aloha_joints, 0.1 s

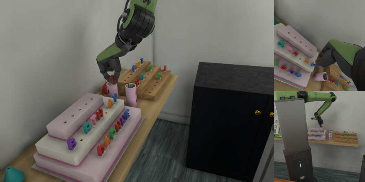R joints -61 88 125 -65 116, 277 -455 197, -7 -16 -99, 78 -63 4, 0, tips 15 37 125, 16 57 126, 7 45 64, -10 43 57. Torso joints 891. Base. Camera 350 151 478, -22 -85 -48, -96 27 -4
[-1.060, 1.539, 2.185, -1.139, 2.022, 0.00, 0.015, 0.037, 0.125, 0.016, 0.057, 0.126, 0.007, 0.045, 0.064, -0.010, 0.043, 0.057, 0.891, 0.000, 0.000, 0.000]

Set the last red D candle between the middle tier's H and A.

[-1.064, 1.548, 2.185, -1.139, 2.032, 0.00, 0.016, 0.045, 0.123, 0.017, 0.050, 0.123, 0.007, 0.045, 0.064, -0.010, 0.043, 0.057, 0.891, 0.000, 0.000, 0.022]
